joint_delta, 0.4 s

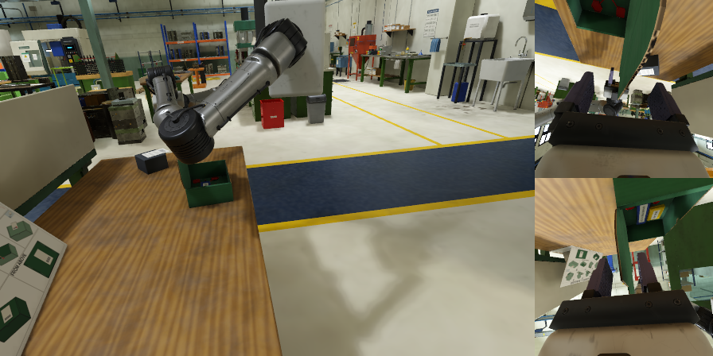R joints 48 39 -66 97 99 -63 -62, 473 -88 996, -17 71 -68, -97 -23 1, 41. L joints 49 41 -54 124 73 -80 -7, 433 92 1110, 11 -52 -85, 97 23 -2, 84. Torso joints 472. Base. Camera 77 1099 1332, 3 -90 -43, -100 -1 -6

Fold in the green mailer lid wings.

L487484484487469512500500 B500500500
